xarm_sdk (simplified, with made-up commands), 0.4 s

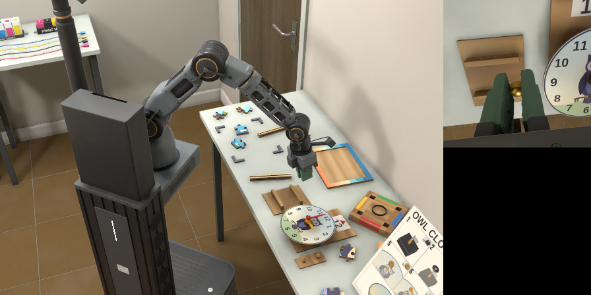R 174 -501 133, 4 -17 -99, -62 -77 10, 12. Base. Camera -1101 -865 1265, 70 37 -61, 44 -90 -3
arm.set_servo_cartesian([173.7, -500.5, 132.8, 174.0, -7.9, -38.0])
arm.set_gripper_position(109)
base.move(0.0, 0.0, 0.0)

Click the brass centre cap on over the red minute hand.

arm.set_servo_cartesian([85.8, -542.1, 118.5, 177.8, -2.9, -48.1])
arm.set_gripper_position(2)
